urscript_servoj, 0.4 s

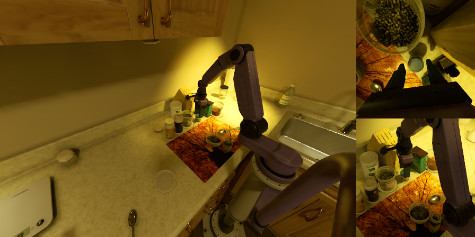R joints 1 11 26 111 0 42 100, 484 -76 63, 1 0 -100, 93 -37 1, 54. Camera 47 484 532, 61 -52 -59, -65 -76 0
servoj([0.0226, 0.1837, 0.4598, 1.9407, 0.0001, 0.7261, 1.7462])
rq_move(107)

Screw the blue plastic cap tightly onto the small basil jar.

servoj([0.0105, 0.2032, 0.1711, 2.0489, 0.0048, 0.6971, 1.7355])
rq_move(88)
